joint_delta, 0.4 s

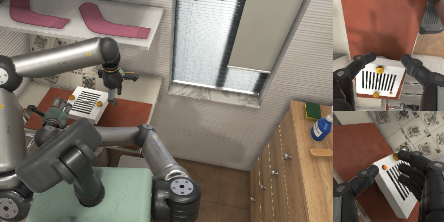R joints 67 -18 -73 110 5 -114 107, 443 244 171, 87 24 -44, 49 -59 64, 31, tips 0 -25 145, 23 23 147, 0 24 147, -23 23 147. L joints 145 6 -117 88 -74 55 158, 490 14 200, 1 0 -100, -99 15 -1, 40, tips 0 30 145, 23 -103 129, 0 -28 147, -23 -99 132. Torso joints 565. Base. Camera -184 -181 944, 63 -1 -77, 2 -100 2

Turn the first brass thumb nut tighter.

done
